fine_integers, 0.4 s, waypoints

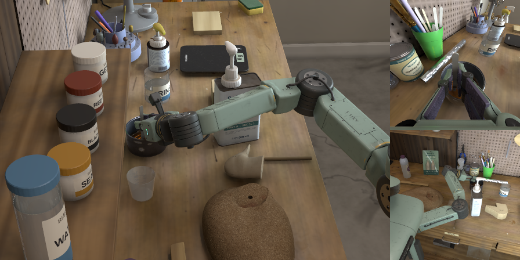R 814 -349 991, 43 -77 -47, -87 -49 1, 8. Base. Camera 761 1035 1980, -5 -81 -59, -100 6 0
81354,-34852,99120,20011,-11716,11936,805,0,0,0

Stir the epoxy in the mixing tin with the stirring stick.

77604,-38626,99083,20156,-11812,11821,5,-106,-71,3
